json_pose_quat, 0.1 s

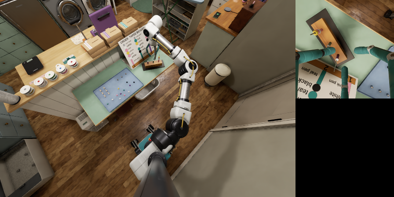R 626 -550 205, 1 -1 -100, -2 100 -1, 45, tips 0 -29 199, 25 15 199, -25 14 199. Base. Camera 131 -48 950, 27 -23 -93, -66 -75 0
{"arm": {"position": [0.626, -0.550, 0.205], "rotation": [0.003, -0.011, 1.000, -0.006], "gripper": 0.045, "thumb": [0.000, -0.029, 0.199], "index": [0.025, 0.015, 0.199], "middle": [-0.025, 0.014, 0.199]}, "base": [0.000, 0.000, 0.000]}

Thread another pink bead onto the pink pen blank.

{"arm": {"position": [0.619, -0.488, 0.195], "rotation": [0.000, -0.011, 1.000, 0.000], "middle": [-0.025, 0.015, 0.199]}}
